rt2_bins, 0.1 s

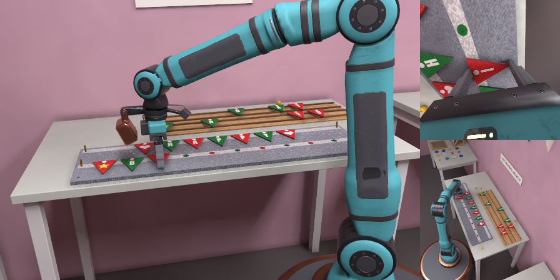R 454 437 31, 0 0 -100, -98 22 0, 82. Camera -554 694 499, 86 -36 -38, -39 -92 -3

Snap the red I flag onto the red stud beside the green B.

0 127 128 125 129 130 128 88
